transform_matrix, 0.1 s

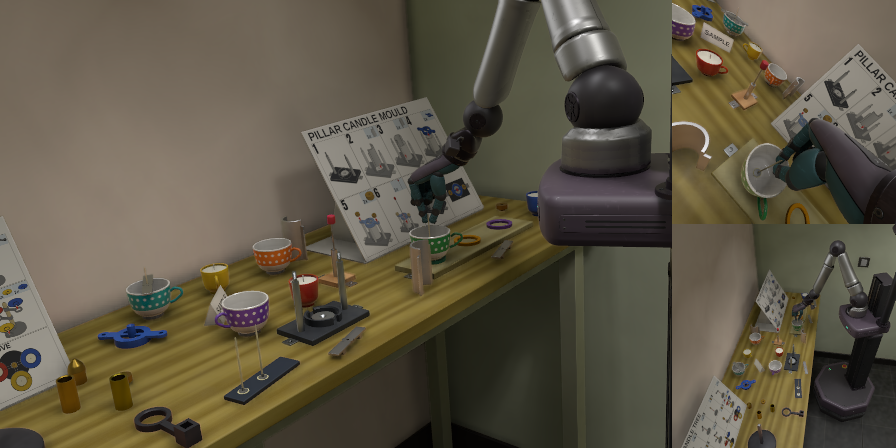R 417 -199 107, 5 0 -100, 99 -12 4, 0, tips 15 36 125, 17 51 126, 6 43 72, -10 40 65, -21 40 58. Base. Camera -2 1327 590, 36 -89 -29, -93 -35 -10
matrix: 0.118 0.992 0.045 0.417 0.993 -0.119 0.002 -0.199 0.008 0.045 -0.999 0.107; gripper: 0.000; thumb: 0.015 0.036 0.125; index: 0.017 0.051 0.126; middle: 0.006 0.043 0.072; ring: -0.010 0.040 0.065; little: -0.021 0.040 0.058
base: 0.000 0.000 0.000

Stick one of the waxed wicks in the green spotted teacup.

matrix: 0.118 0.992 0.046 0.417 0.993 -0.119 0.003 -0.199 0.008 0.046 -0.999 0.107; gripper: 0.012; thumb: 0.015 0.027 0.125; index: 0.015 0.065 0.126; middle: 0.006 0.043 0.073; little: -0.021 0.040 0.059
